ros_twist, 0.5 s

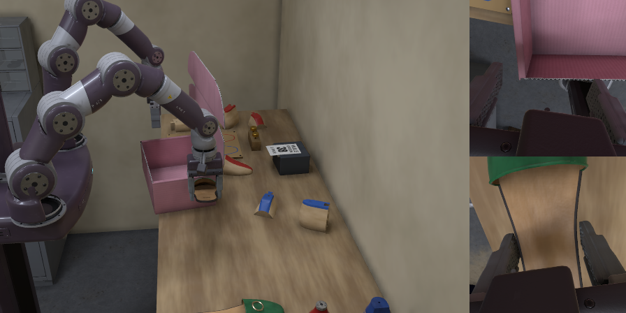R 478 -28 149, 0 0 -100, 100 5 0, 67. L 334 360 222, 0 0 -100, 0 -100 0, 94. Base. Camera 421 -1293 949, 10 88 -47, 99 -11 0

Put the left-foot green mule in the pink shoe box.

right_twist: {linear: {x: -0.007, y: -0.067, z: 0.004}, angular: {x: 0.00, y: 0.00, z: 0.00}}
right_gripper: {position: 0.045}
left_twist: {linear: {x: 0.014, y: 0.030, z: -0.029}, angular: {x: -0.01, y: 0.00, z: 0.08}}
left_gripper: {position: 0.046}
cmd_vel: {linear: {x: 0.000, y: 0.000}, angular: {z: 0.000}}
